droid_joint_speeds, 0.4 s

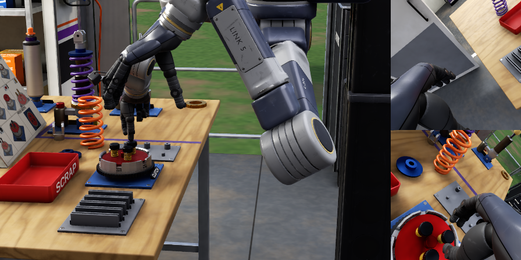R joints 17 86 -108 91 65 -103 147, 467 -135 112, 0 -1 -100, 34 -94 1, 36, tips 15 21 124, 24 72 125, 6 73 125, -10 40 66, -21 39 60. L joints -85 -66 143 127 86 -111 15, 305 370 329, 0 0 -100, -100 0 0, 96, tips 15 12 123, 21 -106 124, 4 -106 125, -13 -107 122, -28 -104 102. Torso joints 566. Base. Camera 61 1433 603, 14 -95 -29, -99 -15 -1

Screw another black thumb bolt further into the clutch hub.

[0.19, 0.14, -0.14, 0.39, -0.28, 0.34, -0.45, 0.80, 0.001, 0.022, -0.003, -0.002, -0.011, -0.001, 0.000, -0.015, -0.002, 0.000, 0.001, -0.002, 0.000, 0.000, 0.000, -0.01, -0.03, 0.02, -0.01, 0.02, -0.01, 0.02, 0.00, 0.000, 0.000, 0.000, 0.000, 0.000, 0.000, 0.000, 0.000, 0.000, 0.000, 0.000, 0.000, 0.000, 0.000, 0.000, -0.007, 0.000, 0.000, 0.000]
